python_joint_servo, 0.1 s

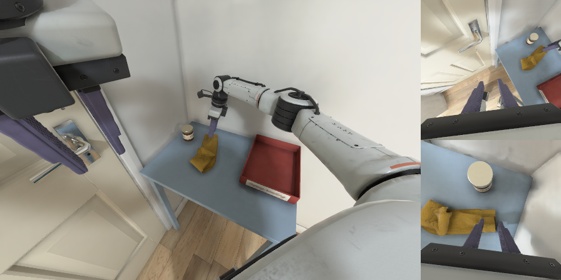R joints 83 25 -85 36 91 -79 -38, 663 -288 40, 11 12 -99, 74 -67 0, 40. L joints 133 19 -84 108 118 -101 110, 341 54 350, 29 10 -95, 34 -94 0, 40. Torso joints 305. Base. Head -25 42. Camera 146 -35 501, 67 -31 -67, -42 -91 0
right.servo_j([1.454, 0.435, -1.488, 0.622, 1.580, -1.378, -0.663])
right.gripper.move(0.040)
left.servo_j([2.326, 0.340, -1.469, 1.887, 2.064, -1.770, 1.926])
left.gripper.move(0.040)
torso.move(0.305)
base.move(0.000, 0.000, 0.000)
head.move(-0.437, 0.732)

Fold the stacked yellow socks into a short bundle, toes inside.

right.servo_j([1.452, 0.439, -1.523, 0.635, 1.606, -1.355, -0.654])
left.servo_j([2.324, 0.340, -1.470, 1.889, 2.063, -1.768, 1.928])
torso.move(0.306)
